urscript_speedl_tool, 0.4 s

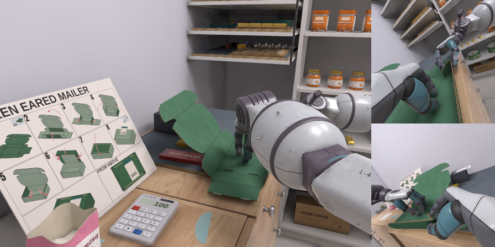R 285 371 955, -33 47 -82, -94 -12 32, 20, tips 21 38 153, 30 78 154, 5 77 154. L 184 382 869, -2 97 26, 2 26 -97, 12, tips 22 -42 153, 30 -74 155, 6 -74 154. Base. Camera 422, 0 31 95, 100 -1 0

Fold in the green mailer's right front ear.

speedl(in_tool([0.024, -0.003, 0.045, 0.00, 0.00, 0.00]), a=5) # right
rq_move(236) # right
set_thumb([0.001, 0.012, -0.001]) # right
set_index([0.000, -0.004, -0.002]) # right
set_middle([0.000, -0.007, 0.000]) # right
speedl(in_tool([0.000, 0.000, 0.000, 0.00, 0.00, 0.00]), a=5) # left
rq_move(173) # left
set_thumb([0.000, -0.003, 0.000]) # left
set_index([0.000, 0.000, 0.000]) # left
set_middle([0.000, 0.000, 0.000]) # left
set_base([0.000, 0.000, 0.000])
